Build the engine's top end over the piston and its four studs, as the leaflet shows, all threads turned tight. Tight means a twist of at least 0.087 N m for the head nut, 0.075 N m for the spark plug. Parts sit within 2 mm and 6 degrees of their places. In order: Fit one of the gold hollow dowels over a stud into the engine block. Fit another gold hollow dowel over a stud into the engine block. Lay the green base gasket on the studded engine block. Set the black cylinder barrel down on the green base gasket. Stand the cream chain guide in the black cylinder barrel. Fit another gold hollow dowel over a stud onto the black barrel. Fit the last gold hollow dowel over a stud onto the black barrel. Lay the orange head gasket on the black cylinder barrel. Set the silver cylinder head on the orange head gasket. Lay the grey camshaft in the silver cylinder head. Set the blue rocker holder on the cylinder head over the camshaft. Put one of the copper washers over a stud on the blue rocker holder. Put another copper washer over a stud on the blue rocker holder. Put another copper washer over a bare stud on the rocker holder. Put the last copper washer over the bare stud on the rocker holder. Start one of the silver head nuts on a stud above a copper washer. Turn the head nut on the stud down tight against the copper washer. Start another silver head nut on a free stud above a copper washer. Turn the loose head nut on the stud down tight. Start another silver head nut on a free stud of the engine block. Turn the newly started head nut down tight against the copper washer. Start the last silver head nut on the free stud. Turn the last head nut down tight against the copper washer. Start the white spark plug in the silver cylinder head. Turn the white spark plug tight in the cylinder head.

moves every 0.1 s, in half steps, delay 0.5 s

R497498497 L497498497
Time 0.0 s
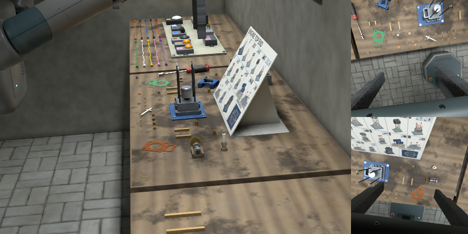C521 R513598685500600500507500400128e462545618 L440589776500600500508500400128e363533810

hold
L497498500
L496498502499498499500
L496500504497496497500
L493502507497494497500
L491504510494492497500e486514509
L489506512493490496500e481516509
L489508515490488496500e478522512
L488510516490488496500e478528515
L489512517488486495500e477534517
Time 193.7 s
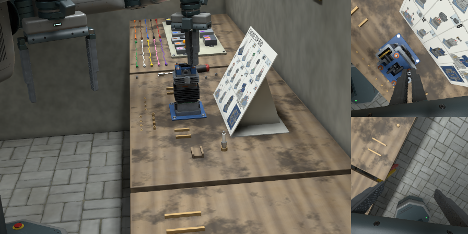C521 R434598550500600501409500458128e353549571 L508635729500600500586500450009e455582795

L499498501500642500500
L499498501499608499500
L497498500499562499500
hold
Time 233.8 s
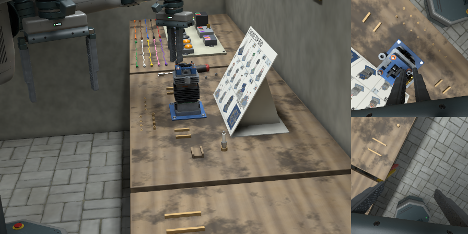C521 R434598550500600501409500458128e354550572 L493635742500600500412500548017e448582813

hold
L499496499
hold
L497496500500500500483
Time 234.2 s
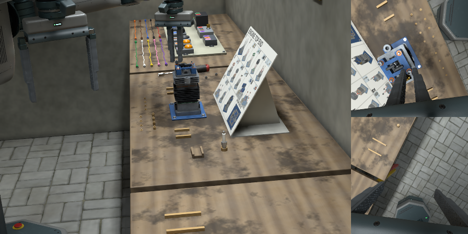C521 R434598550500600501409500458128e354550572 L493635742500600500403500526017e448582813

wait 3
L497498500500508500500
L497498500500546500500
L497498500500590500500
L497498500500624500500
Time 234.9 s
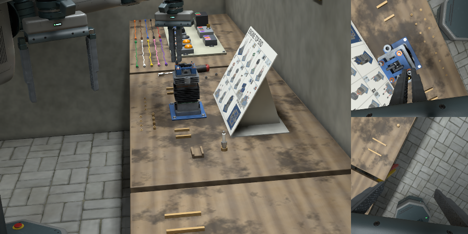C521 R434598550500600501409500458128e354550572 L493635742500600500403500526009e448582813

L497498500500638500500
L497498500500644500500
L496498502500644500500e503498494
L496498502500644500500
L496498502500644500500
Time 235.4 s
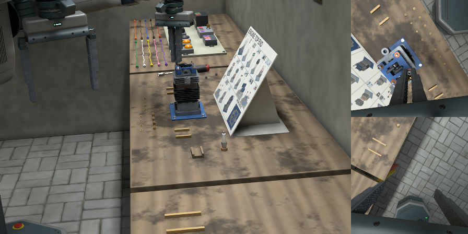C521 R434598550500600501409500458128e354550572 L493635741500600500411500546009e448582813

L497498503500644500500
L497498503500644500500
L497498503500644500500
L497498503500644500500
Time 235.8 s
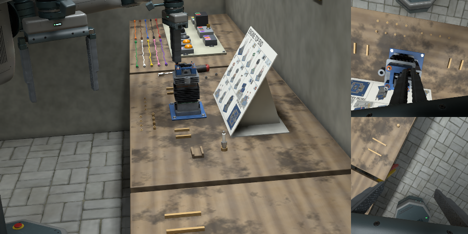C521 R434598550500600501409500458128e354550572 L493635741500600500462500592009e449583813

L497498503500644500500e501502499
L497498503500644500500
L497498503500644500500
L497498503500644500500
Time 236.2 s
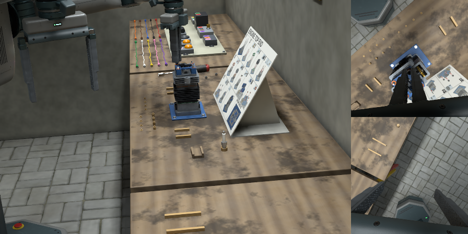C521 R434598550500600501409500458128e354551572 L493635741500600500552500586009e449583813

L497498503500644500500
L497498503501644499500e503500494
L497498503501644499500
L499498504501644499500
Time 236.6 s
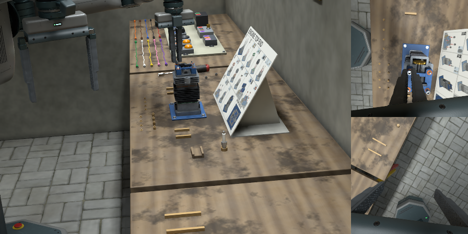C521 R434598550500600501409501458128e354550572 L493635741500600500598500519009e449584813

L499498504500644500500
L499498504500644500500
L499498501500642500500
L499498501501642499500e503498494
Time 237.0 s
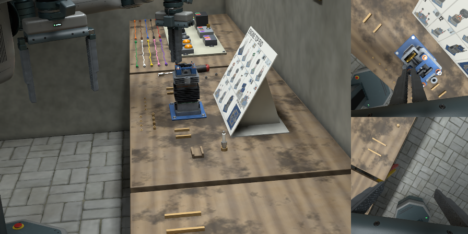C521 R434598549500600501409500458128e353550571 L493635741500600500580500441009e449584813

L499498501501640499500
L499498501501608499500
hold
L499498501500524500500
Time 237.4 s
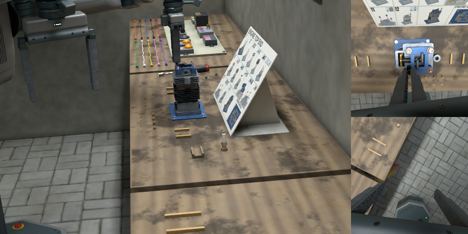C521 R434598550500600501409500458128e354550572 L493635741500600499510500401009e449585813

hold
hold
hold
L499498501500500500510
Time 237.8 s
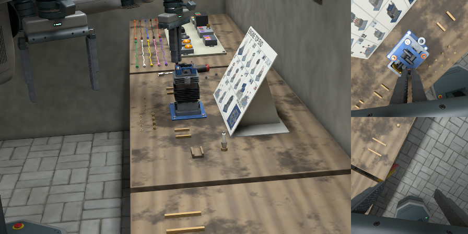C521 R434598550500600501409500458128e354550572 L493635741500600500437500422009e449585813

L499498501500500500508
hold
hold
L497498500500484500500
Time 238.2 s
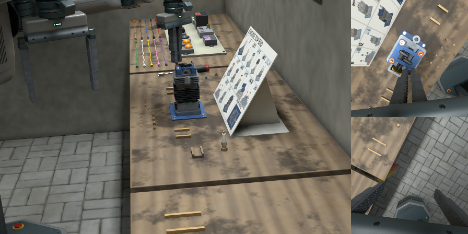C521 R434598550500600501409500458128e354550572 L493635741500600500429500429009e449585813

L497496500500440500500
L497494500500398500500
L497494500500370500500
L497496500500360500500e503492494
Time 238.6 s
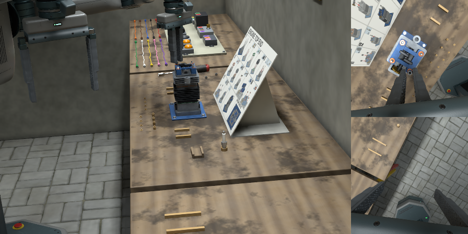C521 R434598550500600501409500458128e354550572 L493635742500600500429500429017e449585813

L497498500500356500500
L499498501500356500500
L497498500500356500500
L497498500500356500500
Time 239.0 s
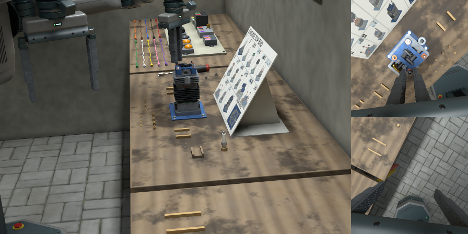C521 R434598550500600501409500458128e354550572 L493635742500600500451500413017e449585813

L497498500500356500500
L497498500500356500500
L497498500500356500500e504498493
L497500500500356500500
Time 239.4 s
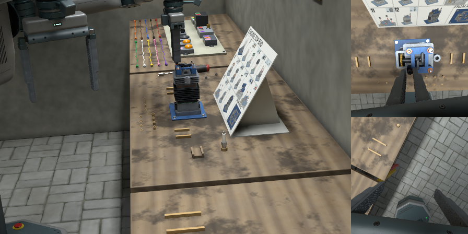C521 R434598550500600501409500458128e354550572 L493635742500600500529500404017e449584813

L499500501500356500500
L499498501500356500500
L499498501500356500500e503492494
L497498500500356500500
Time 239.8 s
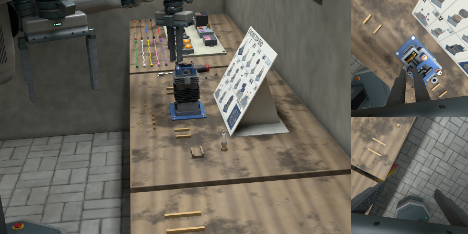C521 R434598550500600501409500458128e354550572 L493635742500600500590500457017e449584813

L497498500500356500500
L497498500500356500500
L497498500500356500500
L497498500500356500500
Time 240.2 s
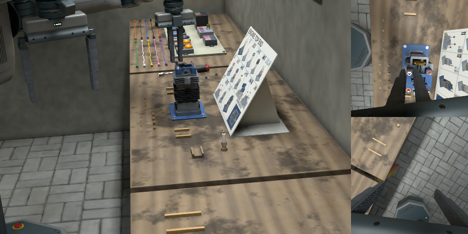C521 R434598550500600501409500458128e354550572 L493635742500600500593500538017e449584813

L497498500500356500500
L497498500500356500500e503492494
L497498500500356500500
L497498500500356500500
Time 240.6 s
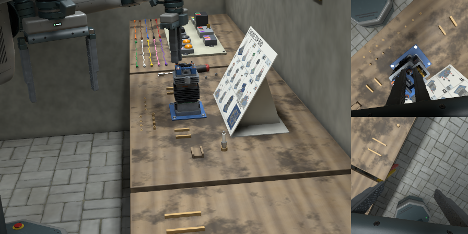C521 R434598550500600501409500458128e354550572 L493635742500600500544500590017e448583813

L497498500500366500500
L497498500501406501500
hold
hold
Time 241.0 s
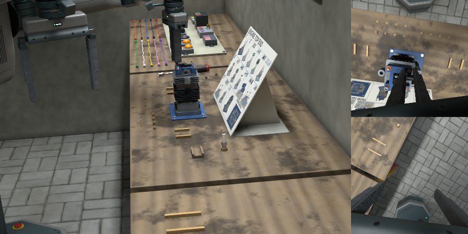C521 R434598550500600501409500458128e354550572 L493635742500600500463500593017e448583813

hold
hold
L499498501499500499483
hold
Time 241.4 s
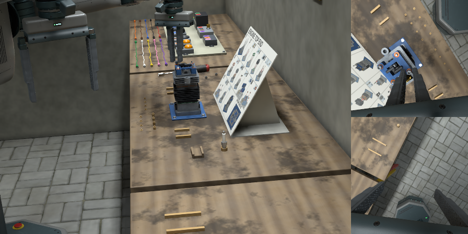C521 R434598550500600501409500458128e354550572 L493635742500600500406500533017e448582813

hold
hold
L497498500
L497498500500530500500
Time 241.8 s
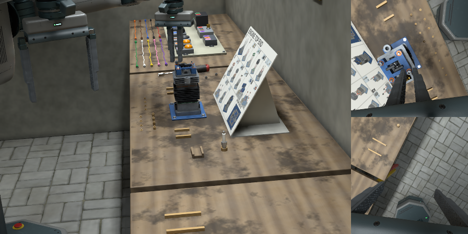C521 R434598550500600501409500458128e354550572 L493635742499600500403499526017e448582813

L497498500501574499500
L497498500501614499500
L497498500501634499500e504502493
L497498500500642500500
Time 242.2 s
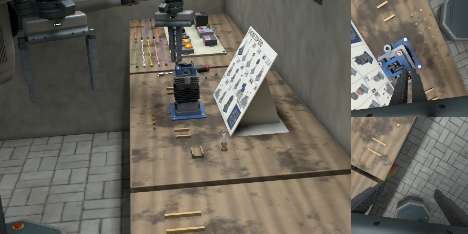C521 R434598550500600501409500458128e354550572 L493635742500600499403500526009e448582813

L496498502500644500500
L496498502500644500500
L496498502500644500500
L496498502500644500500e504502493
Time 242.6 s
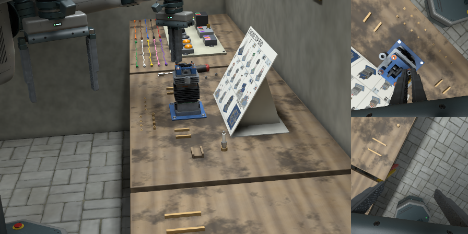C521 R434598550500600501409500458128e354550572 L493635742500600500423500563009e448582813

L496498502500644500500
L497498503500644500500
L497498503501644499500
L497498503501644499500e504502493
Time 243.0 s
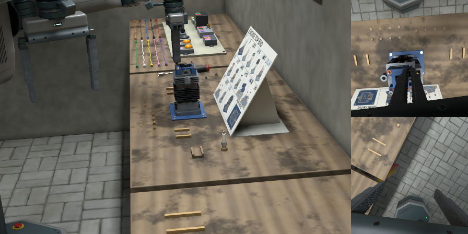C521 R434598550500600501409500458128e354550572 L493635741500600500494500600009e448583813

L497498503501644499500
L497498503503642500500
L497498503503642500500
L497498503500644500500e504500493
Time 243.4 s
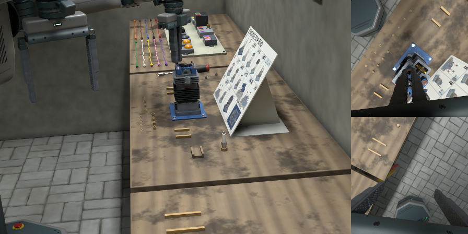C521 R434598550500600501409500458128e354550572 L493635741500600500562500578009e449583813

L499498504500644500500
L499498504500644500500
L499498504501644499500
L499498504501644499500
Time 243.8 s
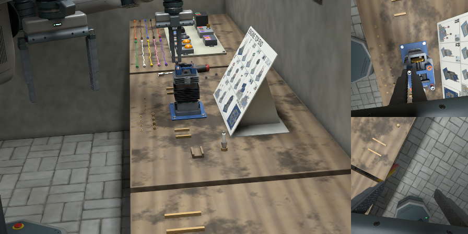C521 R434598550500600501409500458128e354550572 L493635741500600500600500507009e449584813

L499498504501644499500
L500498503501644499500e503496494
L500498503501644499500
L499498501500644500500
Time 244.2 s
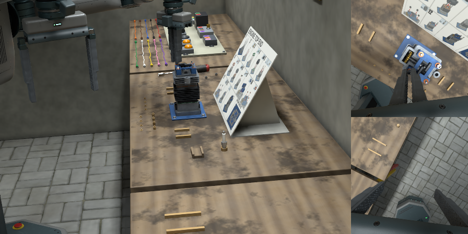C521 R434598550500600501409501458128e354550572 L493635741500600499565500424009e449584813

L499498501500622500500
L499498501500580500500
hold
hold
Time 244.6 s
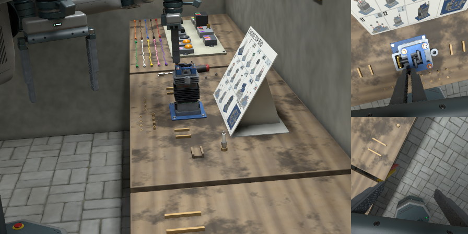C521 R434598550500600501409501458128e354550572 L493635741500600500488500401009e449585813

hold
hold
L499498501501500499510
L499498501501500499508
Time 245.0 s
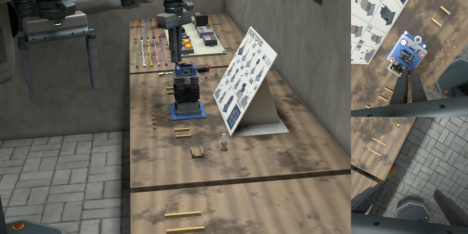C521 R434598550500600501409500458128e354550572 L493635741499600500433499426009e449585813

hold
hold
L497498500500494500500
L497496500500458500500
L497494500500414500500
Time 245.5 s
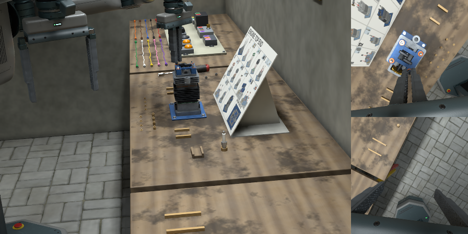C521 R434598550500600501409500458128e354550572 L493635742500600500429500429011e449585813

L497494500499378499500
L497496500499362499500e503494494
L497498500500358500500
L499498501500356500500
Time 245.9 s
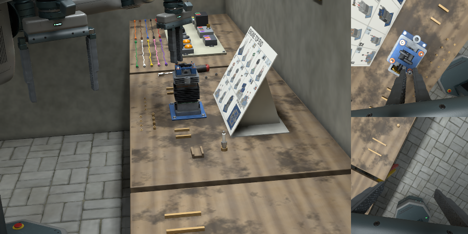C521 R434598550500600501409500458128e354550572 L493635742500600500430500429017e449585813

L499498501500356500500
L497498500499356499500
L497498500499356499500
L497498500500356500500e503494494
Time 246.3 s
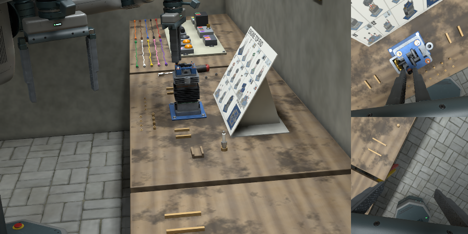C521 R434598550500600501409500458128e354550572 L493635742500600500480500402017e449585813

L497498500500356500500
L499498499500356500500
L497498500499356499500
L497498500499356499500
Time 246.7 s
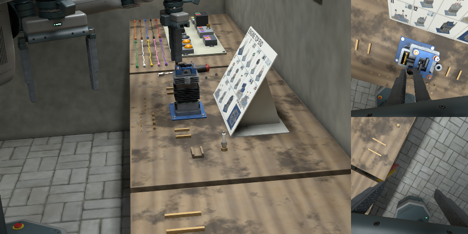C521 R434598550500600501409500458128e354551572 L493635742500600500559500419017e449584813

L499498501500356500500
L499498501500356500500e504498493
L497498500500356500500
L497498500500356500500
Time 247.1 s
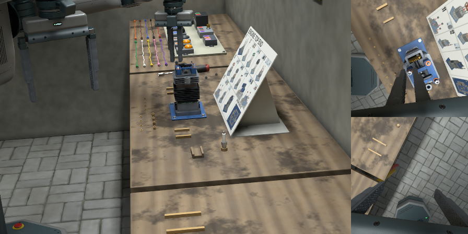C521 R434598550500600501409500458128e354551572 L493635742500600501598500479017e449583813

L497500500500356500500e503494494
L497500500500356500500
L497498500500356500500
L497498500500356500500
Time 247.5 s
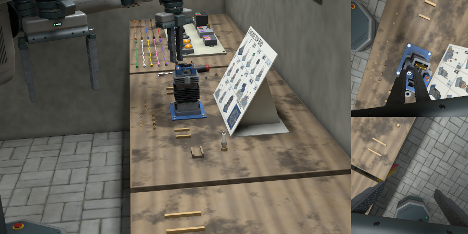C521 R434598550500600501409500458128e354551572 L493635742500600500575500566017e449583813

L497498500500356500500
L497498500500356500500
L497498500500358500500e503492494
L497498500500390500500
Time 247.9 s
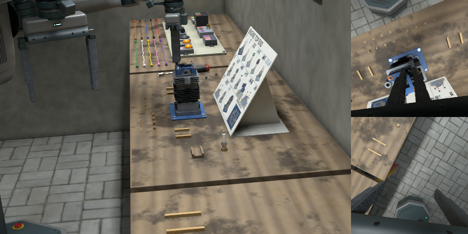C521 R434598550500600501409500458128e354550572 L493635742500600500502500600017e449582813

L499498501500434500500
hold
hold
hold
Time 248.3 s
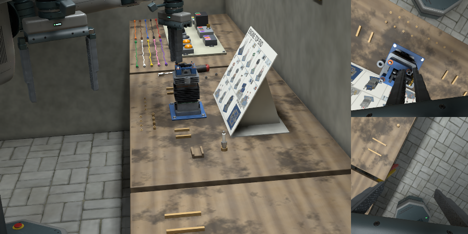C521 R434598550500600501409500458128e354550572 L493635742500600500427500569017e448582813

hold
L497496500
hold
hold
